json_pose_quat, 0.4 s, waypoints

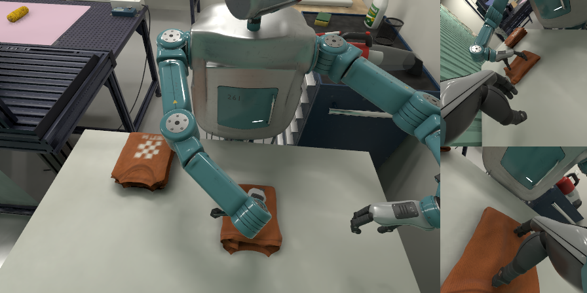R 482 20 36, 0 0 -100, -93 35 0, 96, tips 15 -12 123, 21 106 124, 4 106 125. L 561 301 152, 0 0 -100, 9 100 0, 42, tips 15 -18 125, 22 -76 125, 4 -75 125. Base. Camera 820 -66 751, -64 -2 -77, -5 100 1
{"right": {"position": [0.482, 0.020, 0.036], "rotation": [0.001, -0.568, 0.823, -0.002], "gripper": 0.096, "thumb": [0.015, -0.012, 0.123], "index": [0.021, 0.106, 0.124], "middle": [0.004, 0.106, 0.125]}, "left": {"position": [0.561, 0.301, 0.152], "rotation": [0.000, -0.044, -0.999, 0.000], "gripper": 0.042, "thumb": [0.015, -0.018, 0.125], "index": [0.022, -0.076, 0.125], "middle": [0.004, -0.075, 0.125]}, "base": [0.000, 0.000, 0.000]}

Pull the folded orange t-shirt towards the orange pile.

{"right": {"position": [0.482, 0.020, 0.033], "gripper": 0.095, "thumb": [0.015, -0.012, 0.124], "index": [0.021, 0.106, 0.125]}, "left": {"rotation": [-0.002, -0.047, -0.999, 0.000], "thumb": [0.015, -0.018, 0.124]}}
